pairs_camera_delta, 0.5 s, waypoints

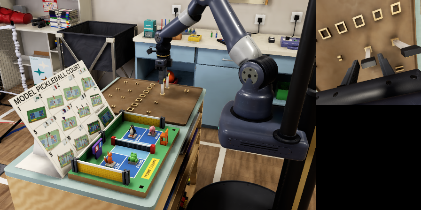R 25 -131 1530, -1 90 44, 32 -42 85, 46. Base. Camera 656, 1 -90 -44

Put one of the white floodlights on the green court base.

position x=+0 y=+1 z=+0 grip=-44 | base forward=+0 left=+0 turn_left=+0.0
